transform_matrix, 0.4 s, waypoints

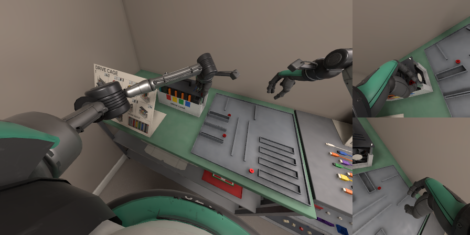R 610 -275 236, 0 -1 -100, 96 27 -1, 28, tips 15 25 124, 24 68 125, 7 68 125, -10 40 66, -21 39 60. L 592 24 182, 0 1 -100, -100 -3 0, 7, tips 16 -35 124, 23 -53 125, 6 -61 125, -10 -40 62, -21 -39 56. Base. Head 17 49. Camera 86 22 571, 61 19 -77, 28 -96 -1
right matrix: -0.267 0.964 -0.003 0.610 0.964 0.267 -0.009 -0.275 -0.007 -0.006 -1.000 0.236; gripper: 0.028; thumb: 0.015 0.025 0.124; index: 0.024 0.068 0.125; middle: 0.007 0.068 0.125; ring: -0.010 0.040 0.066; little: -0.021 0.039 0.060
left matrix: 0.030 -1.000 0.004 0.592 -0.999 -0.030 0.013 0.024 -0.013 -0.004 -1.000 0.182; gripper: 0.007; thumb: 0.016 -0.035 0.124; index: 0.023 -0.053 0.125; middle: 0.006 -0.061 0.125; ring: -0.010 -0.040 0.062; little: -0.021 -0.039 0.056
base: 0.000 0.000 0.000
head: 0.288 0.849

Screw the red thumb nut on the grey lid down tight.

right matrix: -0.267 0.964 -0.003 0.609 0.964 0.267 -0.009 -0.274 -0.008 -0.006 -1.000 0.236; index: 0.024 0.067 0.125; middle: 0.007 0.068 0.126; little: -0.021 0.039 0.059
left matrix: -0.384 -0.923 0.000 0.592 -0.923 0.384 0.013 0.025 -0.012 0.006 -1.000 0.183; gripper: 0.000; thumb: 0.017 -0.063 0.112; index: 0.020 -0.041 0.120; middle: 0.005 -0.044 0.118; ring: -0.010 -0.041 0.058; little: -0.021 -0.040 0.053
head: 0.287 0.847
